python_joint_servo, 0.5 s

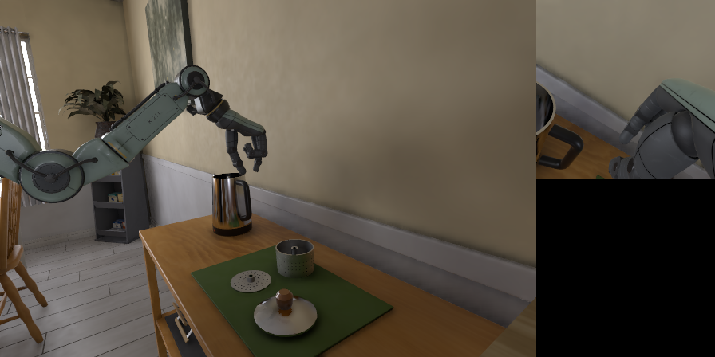R joints -6 40 89 0 -87 0, 797 99 227, 8 1 -100, 99 11 8, 10, tips 19 35 149, 21 77 150, 8 53 89, -14 48 80. Torso joints 574. Camera 559 -649 337, 36 92 -18, 93 -37 -5
arm.servo_j([-0.108, 0.701, 1.545, 0.003, -1.518, 0.003])
arm.gripper.move(0.010)
arm.move_thumb(0.019, 0.035, 0.149)
arm.move_index(0.021, 0.077, 0.150)
arm.move_middle(0.008, 0.053, 0.089)
arm.move_ring(-0.014, 0.048, 0.080)
torso.move(0.574)

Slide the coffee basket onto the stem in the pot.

arm.servo_j([0.062, 0.669, 1.414, 0.078, -1.366, -0.098])
